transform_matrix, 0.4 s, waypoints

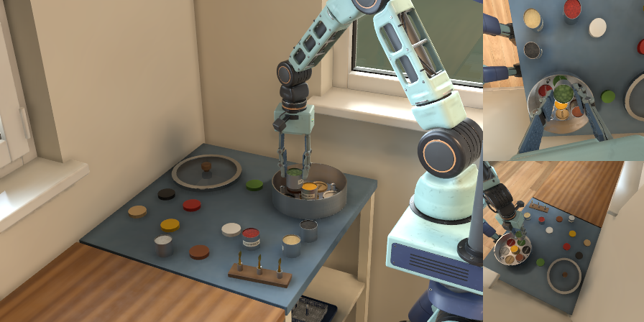R 461 -121 135, 0 0 -100, 97 26 0, 44. Base. Camera -254 1245 990, 48 -74 -47, -85 -52 -5
matrix: -0.258 0.966 0.004 0.461 0.966 0.258 0.004 -0.121 0.003 0.004 -1.000 0.135; gripper: 0.044
base: 0.000 0.000 0.000

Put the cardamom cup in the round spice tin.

matrix: -0.206 0.978 -0.006 0.449 0.978 0.206 0.004 -0.128 0.005 -0.005 -1.000 0.082; gripper: 0.039
